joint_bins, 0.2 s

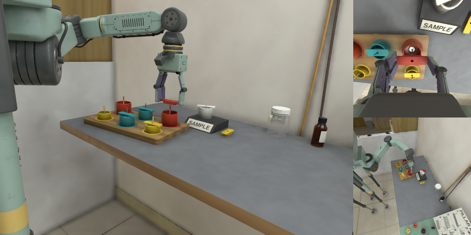R joints -49 101 77 119 74 96 105, 623 -89 109, 0 0 -100, 4 -100 0, 72. Torso joints 598. Base. Camera -43 -545 273, 81 52 -27, 55 -83 6

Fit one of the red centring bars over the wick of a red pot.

128 125 133 131 133 125 127 140 128 128 128 128
